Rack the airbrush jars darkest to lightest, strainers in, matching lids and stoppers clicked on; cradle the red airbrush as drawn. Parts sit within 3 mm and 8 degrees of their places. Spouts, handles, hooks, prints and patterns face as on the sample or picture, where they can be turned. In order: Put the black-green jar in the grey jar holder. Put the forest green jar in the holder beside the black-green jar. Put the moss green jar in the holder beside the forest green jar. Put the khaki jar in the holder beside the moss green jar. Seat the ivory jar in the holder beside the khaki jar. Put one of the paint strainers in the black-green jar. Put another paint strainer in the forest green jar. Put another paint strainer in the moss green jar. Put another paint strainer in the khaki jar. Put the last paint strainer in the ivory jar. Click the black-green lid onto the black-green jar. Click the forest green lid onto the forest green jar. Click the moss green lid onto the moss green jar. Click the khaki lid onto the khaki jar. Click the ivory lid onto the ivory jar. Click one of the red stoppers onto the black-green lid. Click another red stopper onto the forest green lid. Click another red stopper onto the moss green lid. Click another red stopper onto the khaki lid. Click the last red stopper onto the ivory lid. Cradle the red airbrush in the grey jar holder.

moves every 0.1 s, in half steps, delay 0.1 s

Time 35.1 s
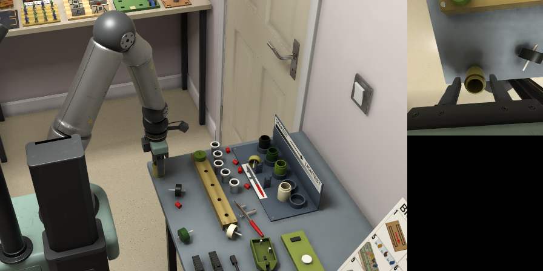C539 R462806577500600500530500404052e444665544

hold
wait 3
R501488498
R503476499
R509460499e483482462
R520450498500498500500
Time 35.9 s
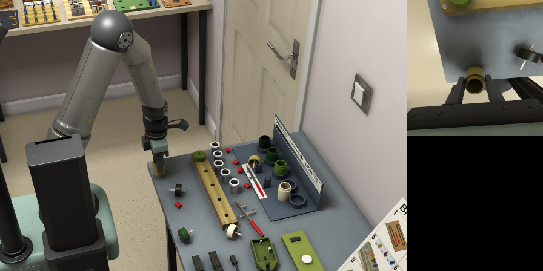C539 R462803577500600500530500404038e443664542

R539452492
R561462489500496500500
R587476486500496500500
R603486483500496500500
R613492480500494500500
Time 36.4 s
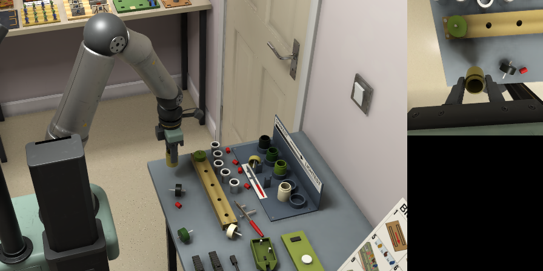C539 R476792575500600500532500405038e442661532

R617496479500494500500e562528481
R619496480500494500500e564532480
R619496480500494500500e561536483
R619496480501494498500e558538486
R620496478501494498500e557542488
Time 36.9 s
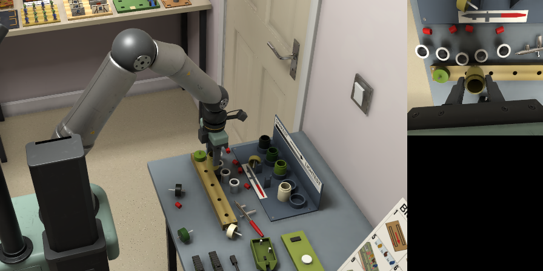C539 R509790569499600500538500407038e459669528

R617494479498494499500e559548489
R617494479498494499500
R619496480501496498500
R617498479501496498500
R605504484501494498500
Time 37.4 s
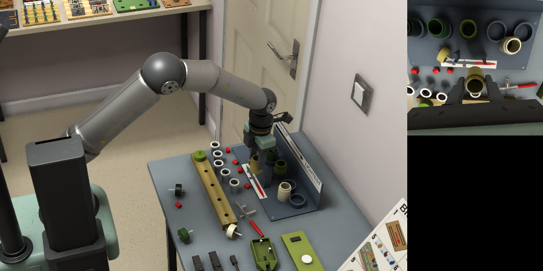C539 R542789564499600500543500409038e476684525

R589512486
R565526489500498500500
R542538494500498500500
R520536498
R504526499
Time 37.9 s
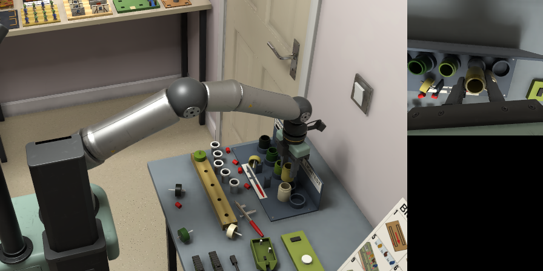C539 R564794560499600500546501411038e488701526

R500514500
hold
hold
R500500500
hold
R500506500
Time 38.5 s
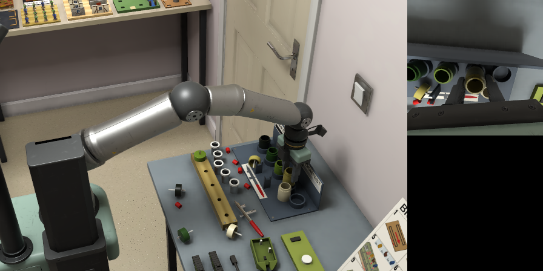C539 R565798560499600500546500411038e489703527

R500510500
R500514500
R500516500
R500518500
R500518500
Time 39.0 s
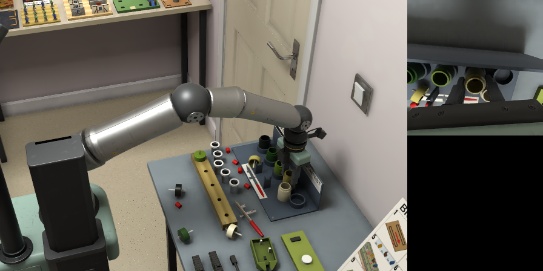C539 R565801560499600500546500411038e490705527

R500514500
R500510500e505506493
hold
hold
hold
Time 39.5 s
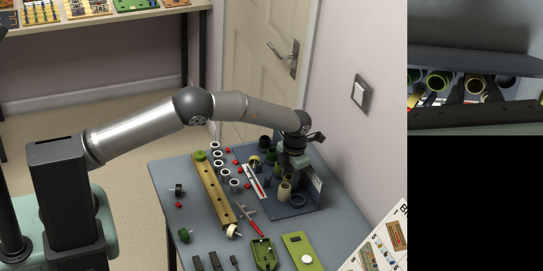C539 R565804560499600500546500411038e491706526

R500500500
hold
R500500500500500500510
hold
hold
hold
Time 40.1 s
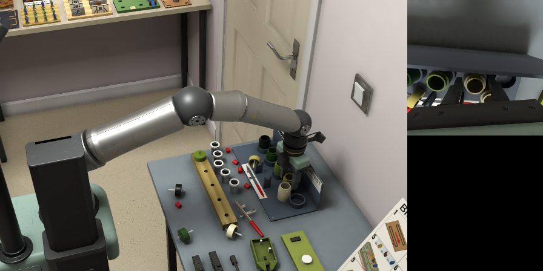C539 R565804560499600500546500411048e491706526

R500496500
R500490500
R499478497
R498464495
R491462484500500500506
R485472465
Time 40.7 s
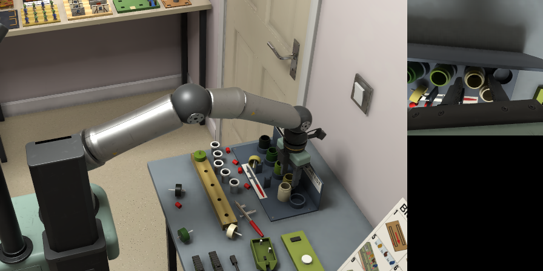C539 R564799559499600500546500411048e489704526

R481484457
R483494462
R489500477
R496502488
hold
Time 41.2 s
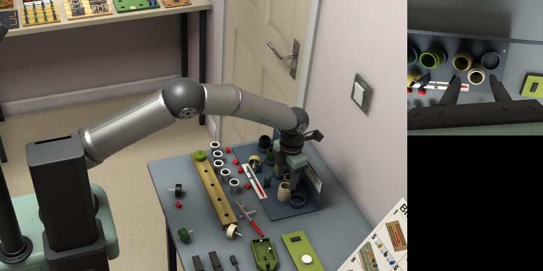C539 R560795550499600500546500411054e486696520

hold
R500504500
R500510500501500498500
R500518500
R500526500
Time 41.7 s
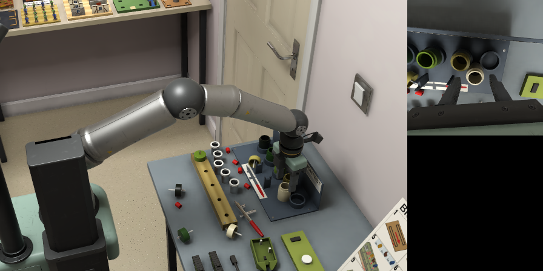C539 R560797550500600500546500411054e486696520

R499530502
R500528500
R500520500
R500514500
hold
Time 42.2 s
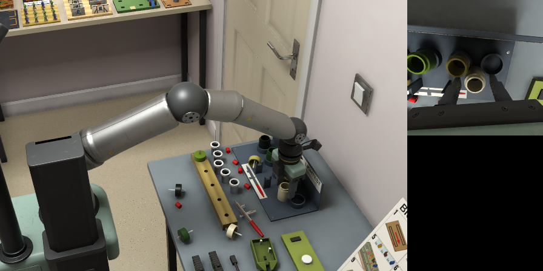C539 R560804550500600500546500411054e488699520

R500502500
R500500500500500500481
hold
hold
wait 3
R500490500
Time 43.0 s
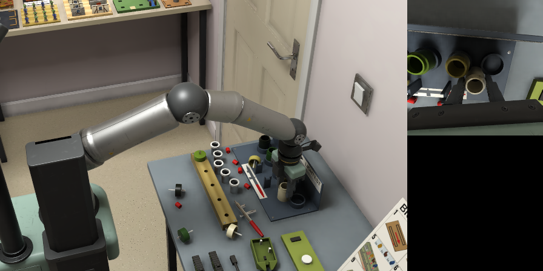C539 R560804550500600500546500411038e488700520

R500476500
R503458499
R508450496500502500500e490484492
R522466486500512500500e501502492
R538494475500520500500e515524494
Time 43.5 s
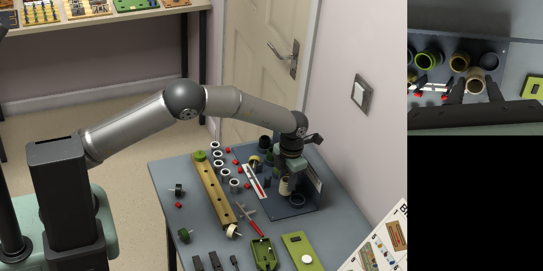C539 R561796550500600500545500411038e486696520

R541514474500522500500
R532520480500518500500
R518514489500510500500
hold
hold
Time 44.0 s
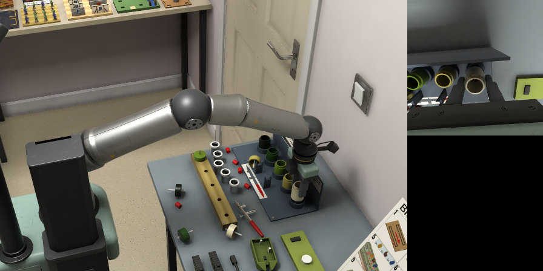C539 R569798544500600500531500405038e490704519

hold
R500506500
R500510500
R500514500
R500516500
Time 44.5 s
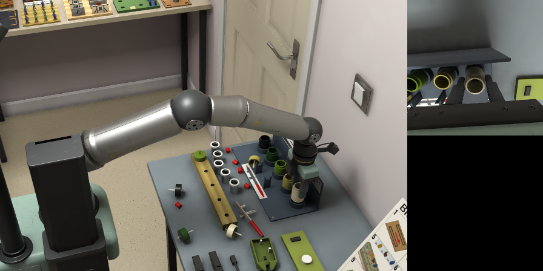C539 R569799544500600500530500405038e490704519

R500518500
R500518500
R500514500
R500510500
hold
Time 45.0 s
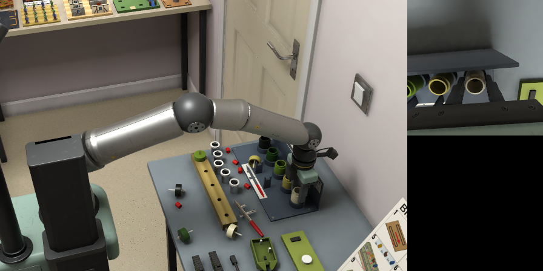C539 R569804544500600500530500405038e491706519

R500502500
hold
hold
R500500500500500500511
hold
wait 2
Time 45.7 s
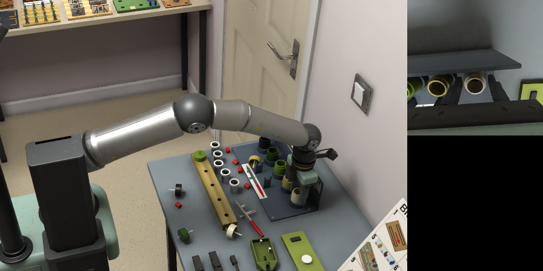C539 R569804544500600500530500405049e491707519

R500496500
R500486500
R497472503
R494460506500498500500
R483458518500494500500
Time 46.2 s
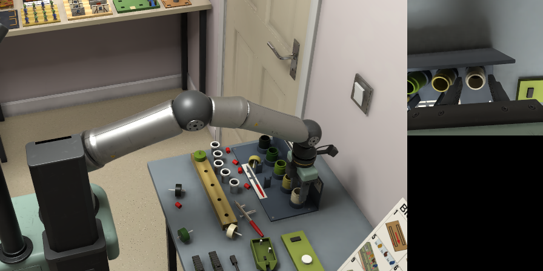C539 R569800545500600500530500405049e491705519

R469464529500490500500
R453476545500484500497
R439490559500480500500
R430502569499478502500e475466517
R424506573499476502500
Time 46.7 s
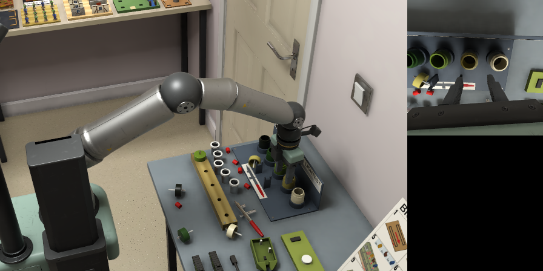C539 R557793556500600500543500410046e484694523

R421508574500474500500
R420510578500474500500
R420510578500474500500
R421510576500474500500
R421508574499474502500e481488530
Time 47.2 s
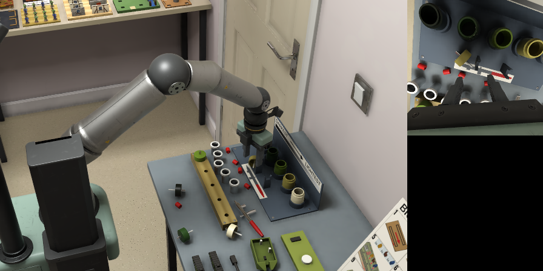C539 R535796578501600500564500423046e477686530

R421510576499474502500e486492529
R421510574500474500500
R423508575500474500500
R436508563500478500500
R455506544502486501500
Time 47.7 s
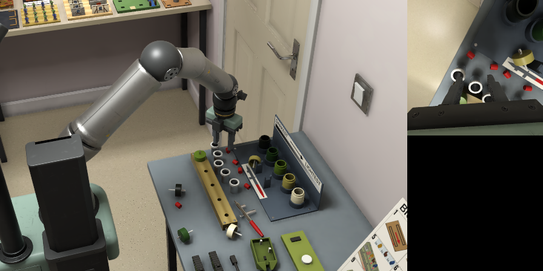C539 R513798598500600500581499442046e471683540

R474502525502492501500
hold
hold
hold
R500504500
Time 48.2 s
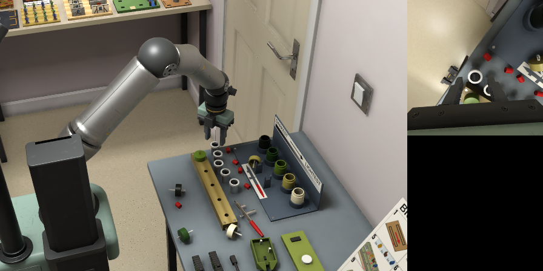C539 R508799603500600500584500446046e470683544

R500508500
R500514500
R500518500
R500516500
R501510498
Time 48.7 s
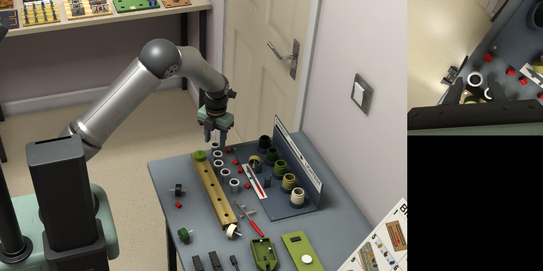C539 R508802603500600500584500446046e471684545

hold
R500502500
R500502500500500500482
hold
hold
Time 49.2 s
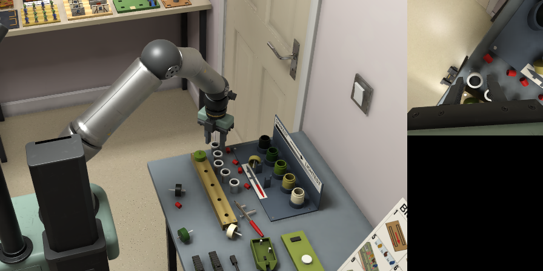C539 R508803603500600500584500446030e471685545

hold
hold
hold
R510482501500506500500
R527464503500514500500
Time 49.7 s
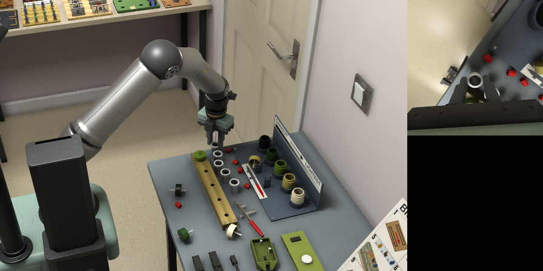C539 R508803602500600500584500446030e471685545

R561458506500528500500
R592460509500544500500e522528503
R606462511500550500500e530540510
R609460510500552500500e530546519
R608462512500552500500e529554525
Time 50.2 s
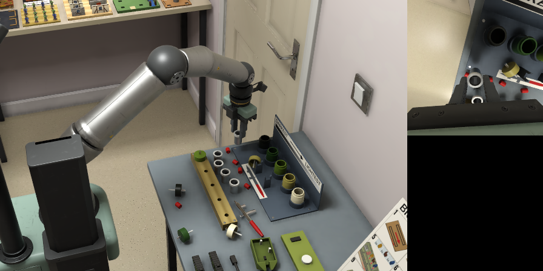C539 R530791605500600500559500420030e475689546

R602466512501548498500e531562528
R574484507501534498500e524552523
R541506504501518498500e516536516
R516508503501508498500
R504504499
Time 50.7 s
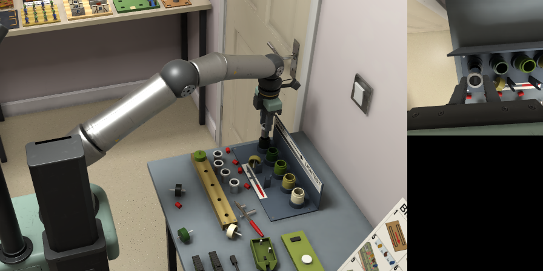C539 R550787607500600500530500405030e482703552

hold
hold
R500508500
R500518500
R500526500
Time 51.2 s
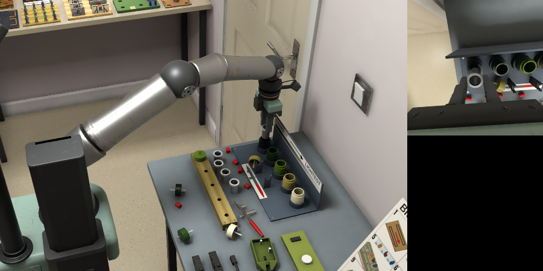C539 R550789607501600500530500405030e482704552

R500530500
R500532500
R500530500
R500524500
R500516500
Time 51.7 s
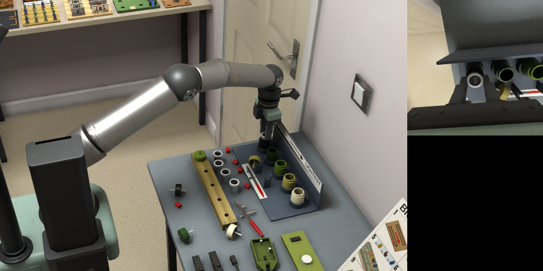C539 R550796607501600500530500405030e483707553

R499508502
hold
hold
hold
R500500500500500500511
hold
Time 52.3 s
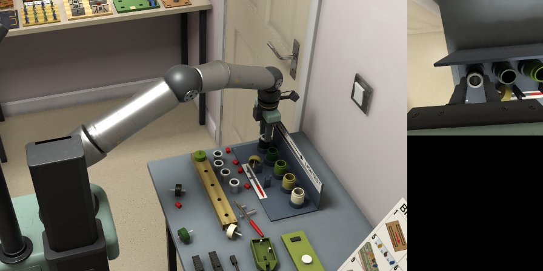C539 R550798607501600500530500405030e484708553

hold
hold
R498494499
R492480497500498500500
R472478488500488500506
R439488475500476500500
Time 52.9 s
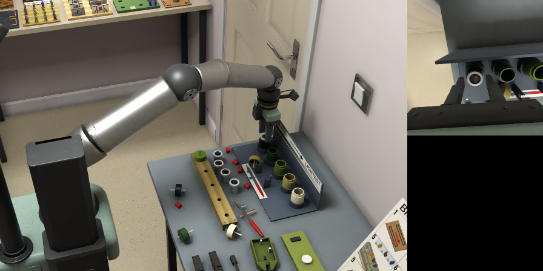C539 R549796607501600500531500405041e483706553

R411502465499468502500e469424455
R395510460499462502500
R394514457499458502500
R394514459500460500500
R409514464500466500500
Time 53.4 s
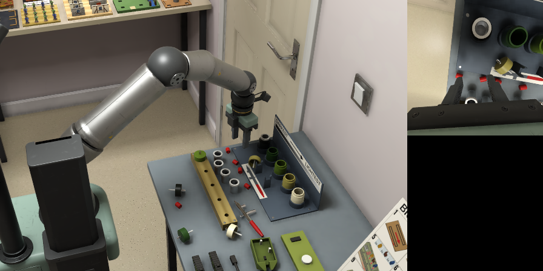C539 R526797597500600500559500419047e474687543

R433510473499476502500
R463506485499486502500
R485502495
hold
hold
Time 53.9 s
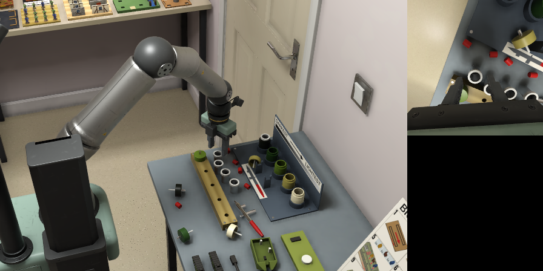C539 R510799591500600501574500432047e468679539

hold
hold
R500504500
R500508500e510508497
R500514500
R503518499
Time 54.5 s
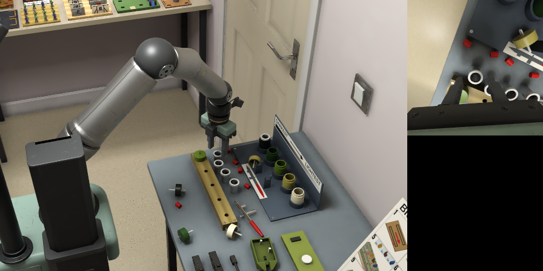C539 R510800591500600500573500432047e469680538

R500516500
R500510500
hold
hold
R500500500500500500481
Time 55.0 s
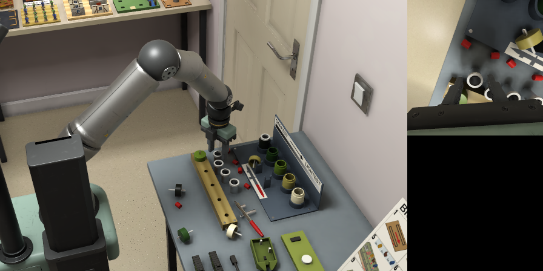C539 R510803591500600500573500432047e470682539

hold
hold
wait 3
R500490500
R504476499
R523464500500508500500
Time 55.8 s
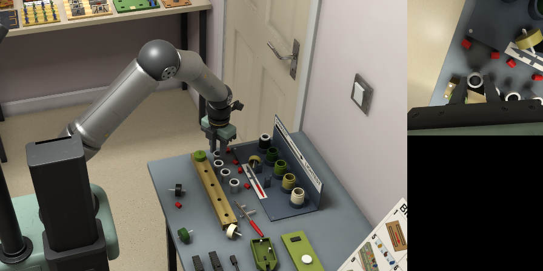C539 R510802591500600500573500432030e470681539

R549458500500516500500
R577460499500526500500
R597466500499534502500
R608472501499536502500
R606472501500534500500e539548509
